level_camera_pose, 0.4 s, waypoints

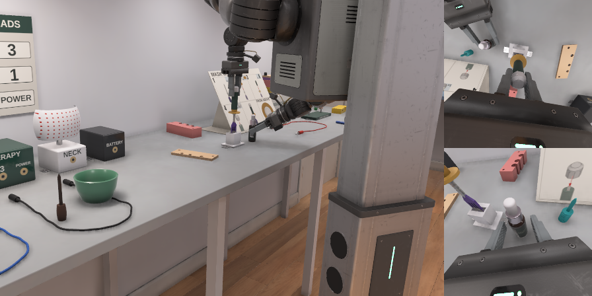R 142 353 1635, -83 52 19, 23 0 97, 52. L 55 197 1562, 1 100 0, -64 0 -77, 26. Base. Camera 403, 1 26 97, 100 -4 0
R536588659417552519523500597052 L514549641501600500436500423026 B500500500

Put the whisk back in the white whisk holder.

L514554641501600500436500423000
